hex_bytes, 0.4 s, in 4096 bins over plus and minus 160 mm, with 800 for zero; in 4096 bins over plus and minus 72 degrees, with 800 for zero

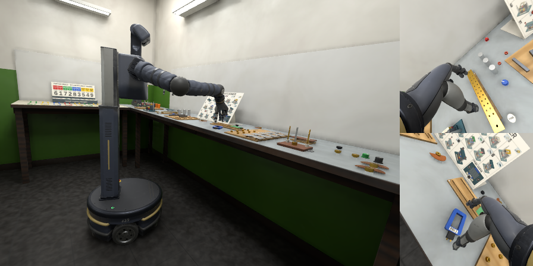R 141 145 1254, 1 100 1, 42 -1 91, 96, tips 15 -12 123, 23 106 124, 6 106 125, -10 41 66, -21 39 60. L -325 -4 1928, 0 100 2, -82 1 -57, 85, tips 15 3 124, 24 -96 125, 7 -97 126, -10 -41 66, -21 -39 60. Base. Camera 1025, 2 19 98, 100 -8 0

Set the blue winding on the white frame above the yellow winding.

7FF7FC89B800800800000800800800800800800800800800800800800800800800D466587FC7F18088831E2800800800800800800800800800800800800800800800800800800
